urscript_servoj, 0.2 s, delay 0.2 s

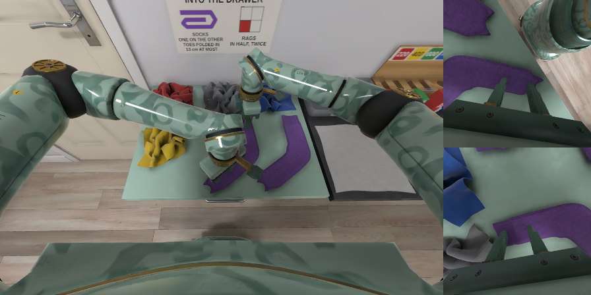R joints 80 18 -82 77 -143 106 -71, 554 -88 791, 0 -1 -100, -100 -9 1, 42. L joints 91 11 -104 114 -134 95 -62, 348 -4 799, -1 0 -100, -66 75 1, 42. Torso joints 254. Base. Head 0 60. Camera 169 0 1271, 50 0 -87, 0 -100 0
servoj([1.4037, 0.3199, -1.4303, 1.3390, -2.5026, 1.8479, -1.2394]) # right
rq_move(158) # right
servoj([1.5863, 0.1950, -1.8202, 1.9819, -2.3460, 1.6595, -1.0892]) # left
rq_move(158) # left
set_torso([0.254])
set_base([0.000, 0.000, 0.0000])
set_head([-0.0013, 1.0518])

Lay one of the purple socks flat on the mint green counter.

servoj([1.3921, 0.3130, -1.4315, 1.3260, -2.5068, 1.8323, -1.2363]) # right
servoj([1.5779, 0.1947, -1.8274, 1.9783, -2.3542, 1.6520, -1.0866]) # left
set_base([0.000, 0.000, -0.0002])
set_head([-0.0013, 1.0532])
